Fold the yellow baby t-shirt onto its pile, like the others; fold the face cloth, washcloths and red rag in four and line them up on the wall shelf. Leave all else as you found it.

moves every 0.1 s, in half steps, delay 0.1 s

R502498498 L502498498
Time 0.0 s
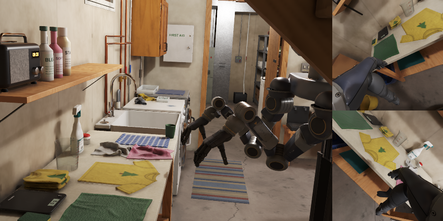C512 R541632703500600500401500489096t515488623i521606624m504606625r487607622l472604602e619636705 L547618592500600500599500511096t515512623i521394624m504394625r487393622l472396602e622620619

R504488502500504502500 L502490496500500502500
R505470508502508504500 L503476492499500508500
R509448517503514508500 L503456486499502514500
R510430523505522512500 L503438482499502518500
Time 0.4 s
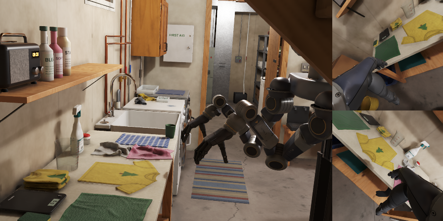C512 R541628705498600501400498494096t515488623i521606624m504606625r487607622l472604602e619635706 L547615592496600499599504510096t515512623i521394624m504394625r487393622l472396602e621619619

R512420527505526514500 L504430480501502518500
R512416527503526514500 L502428480498504520500
R512418527503524514500 L502428480498504520500e473466512
R512418529505524514500 L502430480498502520500e473464512
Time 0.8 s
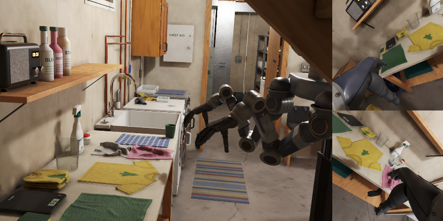C512 R543611711488599505402487512096t515488623i521606624m504606625r487607622l472604602e614630712 L546600588482598498598518508096t515512623i521394624m504394625r487393622l472396602e616614620

R512418529505526514500 L504430480498502520500
R512418527505526514500e469448540 L504430480498502520500
R512416525505524514500e482438553 L502428480498504520500
R512416527505524514500e499424566 L502430480498504520500
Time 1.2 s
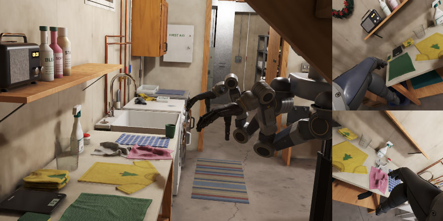C512 R545593718478597512408476530096t515488623i521606624m504606625r487607622l472604602e608621721 L546584584467595498594533506096t515512623i521394624m504394625r487393622l472396602e609606622

R512418529503526512500e512414571 L504430480500502520500
R512418529503526514500e521406566 L504430478500502520500
R512418527505526514500e528402558 L502428480498502522500
R512418527505526514500e532398551 L502430480498502522500
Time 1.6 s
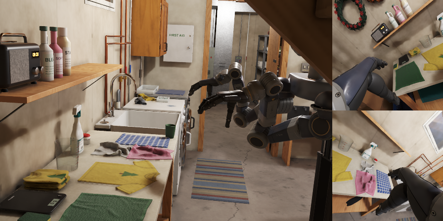C512 R546575725472594519418466546096t515488623i521606624m504606625r487607622l472604602e609603735 L545569580454589499588546504096t515512623i521394624m504394625r487393622l472396602e602597623

R510428523503522512500e533410539 L501440482499502518500
R509446517503516510500e528430524 L503454484499502512500
R505468508502510506500e519458514 L503472490499502508500
R502486502
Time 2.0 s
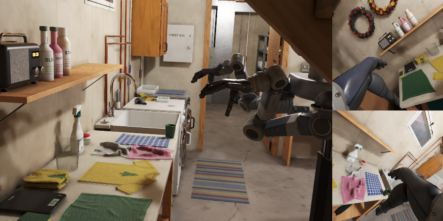C512 R548562730468591527429458557096t515488623i521606624m504606625r487607622l472604602e616583744 L545557577443582499582557502096t515512623i521394624m504394625r487393622l472396602e597589622

R502496498 L502498498
hold
hold
hold
hold
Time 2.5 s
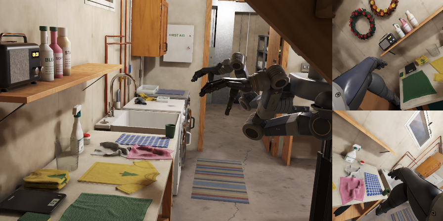C512 R548561730467591526430458557096t515488623i521606624m504606625r487607622l472604602e617581744 L544556577443582499582557502096t515512623i521394624m504394625r487393622l472396602e597588622

R506496496 L506498496
hold
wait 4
L502500496
hold
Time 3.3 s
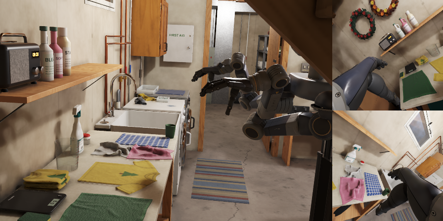C512 R548561730467591526429458557096t515488623i521606624m504606625r487607622l472604602e617581744 L545556577443582499582557502096t515512623i521394624m504394625r487393622l472396602e596587622

hold
R507498509500504500500e518490505 L511498485502494500500
R512498521500510500500e537478511 L520498472502486498500
R519498536500516500500e553470512 L530498456502476498500e505484508
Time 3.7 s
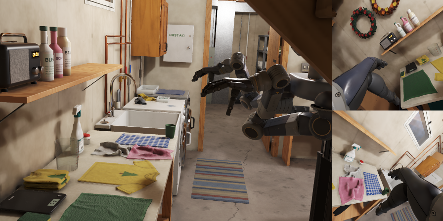C512 R548561731468591527430458558096t515488623i521606624m504606625r487607622l472604602e619580745 L545556575443582498582557503096t515512623i521394624m504394625r487393622l472396602e596587621

R522498546500520500500e549476510 L535498443502470496500e505480512
R524498552500522500500e534488505 L539500439504468496500e494486498
R522498552500524500500e524496502 L537500437504468496500e483490485
R522498552498524500500e520496502 L535500437502468496500
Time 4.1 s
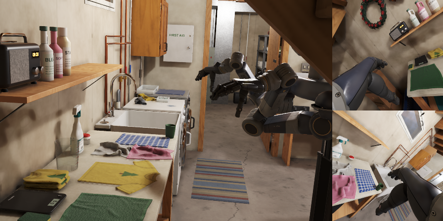C512 R553561742473591531440458569096t515488623i521606624m504606625r487607622l472604602e628575747 L553556562447584488580555524096t515512623i521394624m504394625r487393622l472396602e596584622

R522498552498522500500 L535500435502466494500
R524498550500522500500 L537498437504466496500
R526500552500524500500 L539498439504468496500
R524498552500524500500 L539498437504468496500
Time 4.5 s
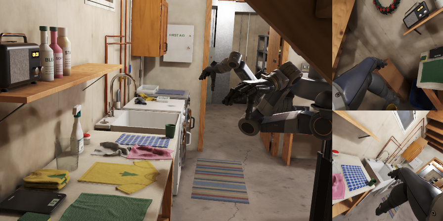C512 R558561754479591534453459579096t515488623i521606624m504606625r487607622l472604602e632575747 L561556548454586478573551545096t515512623i521394624m504394625r487393622l472396602e591582617

R522498552500522500500 L537498437502468496500
R522498552500522498500e514492501 L535500437502468494500
R524498552500524498500e514488501 L535500437504468494500
R524496550500524500500e512490501 L537498437504466496500
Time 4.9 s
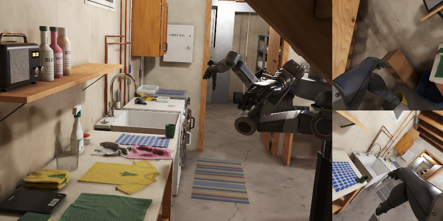C512 R563561766486592537467460586096t515488623i521606624m504606625r487607622l472604602e635574747 L568556535463588470562547563096t515512623i521394624m504394625r487393622l472396602e585580611

R524498550500522500500e500504500 L537498437502466496500
R524498552500522500500 L537500437502468496500
R522498552500522500500 L535500437504468496500
R522498552500524500500 L535500437504468496500e481494460
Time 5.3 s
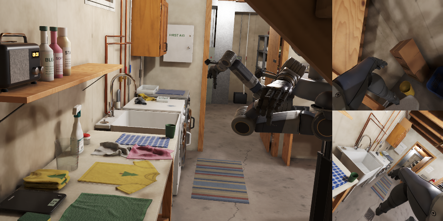C512 R568561778492592538482461590096t515488623i521606624m504606625r487607622l472604602e636574747 L576556521474590464546544577096t515512623i521394624m504394625r487393622l472396602e579578602

R524498552500524500500 L537500435502468496500e483496461
R524498552500522500500 L537500435502468496500
R524498552500522500500 L537500437504468496500
R522498552500524500500 L537500437504466496500
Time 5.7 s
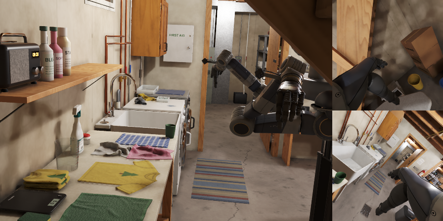C512 R573561790499592538498462592096t515488623i521606624m504606625r487607622l472604602e636572747 L584556507486591462527540587096t515512623i521394624m504394625r487393622l472396602e575576593

R520498550500522500500 L535498437502468496500
R517498539500518500500 L528500448502474496500
R514498527500512500500 L521500464502482498500
R511498515500506500500 L514500479
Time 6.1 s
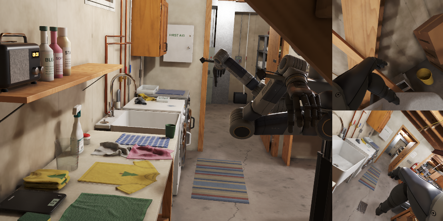C512 R577561800505593537512463592096t515488623i521606624m504606625r487607622l472604602e634570747 L590556495496593463508537592096t515512623i521394624m504394625r487393622l472396602e572576581

L507500492500498500500
hold
hold
hold
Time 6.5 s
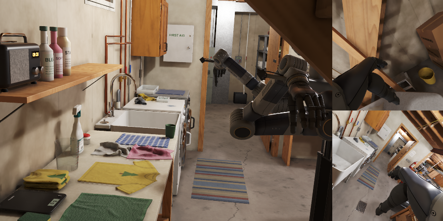C512 R578561801506593537513463592096t515488623i521606624m504606625r487607622l472604602e634569747 L591556494498593463506537593096t515512623i521394624m504394625r487393622l472396602e572576579

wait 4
L500500498
L496498498498500504500
L490496497495500508500
L482490497493500511500e500520496
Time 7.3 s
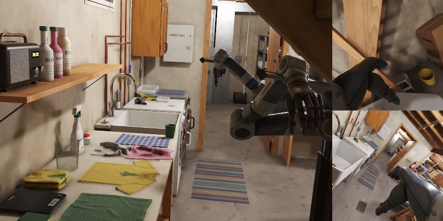C512 R578561801506593537513463592096t515488623i521606624m504606625r487607622l472604602e634570747 L590556494496592462506539592096t515512623i521394624m504394625r487393622l472396602e572576579

Re502494500 L472486498491502517500e501526488
L462484501490504523500e503528486
L452480504488508527500e503538486
L441478509488512531500e505542482
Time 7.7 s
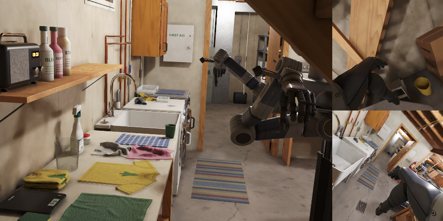C512 R578561801506593537513463592096t515488623i521606624m504606625r487607622l472604602e635569747 L582552494482588456502545589096t515512623i521394624m504394625r487393622l472396602e572581578

L432478517489514535500e508548481
L424478524489518537500e512552477
L417482536491524535500e516556475
L412488545493530534500e520556472
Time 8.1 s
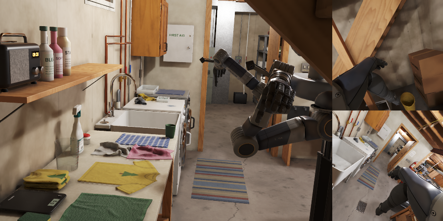C512 R578561801506593537513463592096t515488623i521606624m504606625r487607622l472604602e635569747 L565547499455576452500553585096t515512623i521394624m504394625r487393622l472396602e574591573

L407494557498536530500e521558468
L406504571500540524500e525556464
L407518583503544518500e531556462
L410536595509550511500e533554462
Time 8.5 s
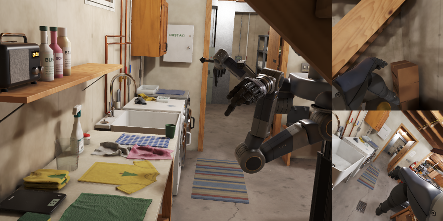C512 R578561801506593537513463592096t515488623i521606624m504606625r487607622l472604602e635569747 L543547514430564467512555582096t515512623i521394624m504394625r487393622l472396602e578603566

L417554606514552503500e535552461
L425568612512554495500e539548461
L434578619507558485500e537542461
L444580626494562475500e531528458
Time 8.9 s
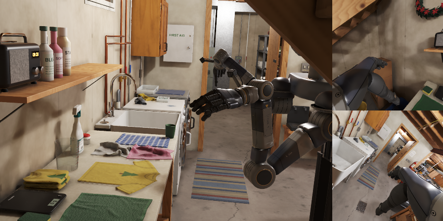C512 R578561801506593537513463592096t515488623i521606624m504606625r487607622l472604602e635569747 L525560540425566501543548576096t515512623i521394624m504394625r487393622l472396602e586615558

L452576625470568470500e524512454
L457572619448576470500e516498447
L466576606438580473500e510490445
L477584588438578475500e510486445
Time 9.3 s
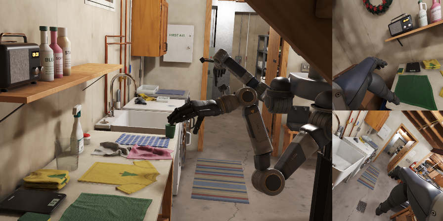C512 R578561801506593537513463592096t515488623i521606624m504606625r487607622l472604602e635569747 L515577567447584515583547529096t515512623i521394624m504394625r487393622l472396602e591618548

L488592571444574478500e512482445
L498598556451570480500e514482447
L505600541459566481500e516484451
L510596525467560483500e516482455
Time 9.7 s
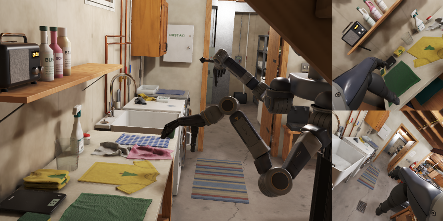C512 R578561801506593537513463592096t515488623i521606624m504606625r487607622l472604602e635569747 L514599582468595502588531465096t515512623i521394624m504394625r487393622l472396602e594615536

L515590513475552484500e517484459
L518582505481546484500e515484463
L518574497487538487500e515486467
L519566491493532489500e514488471
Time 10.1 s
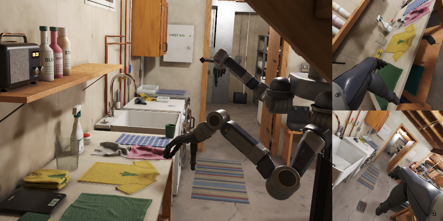C512 R578561801506593537513463592096t515488623i521606624m504606625r487607622l472604602e635569747 L518619585480598495571511431096t515512623i521394624m504394625r487393622l472396602e597611528

L519556489495526490500e514490477
L517544489497520492500e509490483
L513536491498516494500e509492485
L509526493498510496500e507494489
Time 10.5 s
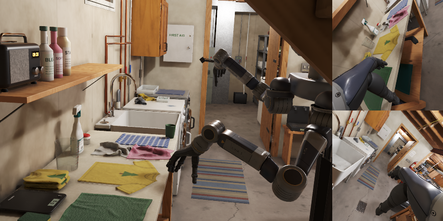C512 R578561801506593537513463592096t515488623i521606624m504606625r487607622l472604602e635569747 L521630584485599495559504419096t515512623i521394624m504394625r487393622l472396602e600609522

L508514495500506498500e502496494
L504506496
hold
hold
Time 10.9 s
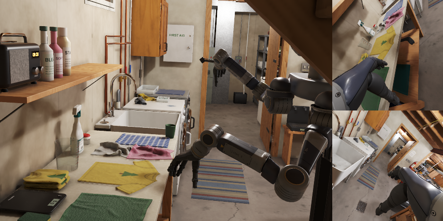C512 R578561801506593537513463592096t515488623i521606624m504606625r487607622l472604602e635569747 L522634583487599495555503416096t515512623i521394624m504394625r487393622l472396602e601608520

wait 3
L504496498
hold
L502498498
hold
hold
R497504486500492500500t500505501i500496501m500495500r500495500l500497502 Lt500495501i500504501m500505500r500505500l500503502
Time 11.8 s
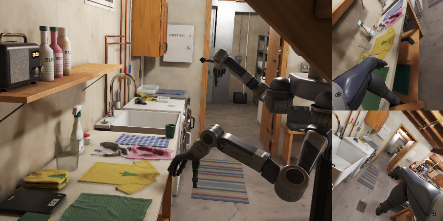C512 R578561801506593537513463592096t515488623i521606624m504606625r487607622l472604602e635569747 L522633583487599495555503416096t515512623i521394624m504394625r487393622l472396602e601608520

R490510471500484498500t500512501i500488501m500488500r500488500l500491505 Lt500489501i500512501m500512500r500512500l500509505
R483516457498474498500t500511501i500487501m500488500r500488500 Lt500488501i500513501m500512500r500512500
R478522446496466498500t500513500i500489500m500488500r500488500l501491504 Lt500487500i500512500m500512500r500512500l501509504
R476524442496462498500t500512500i500489500m500488500r500488500l501490503 Lt500488500i500511500m500512500r500512500l501510503
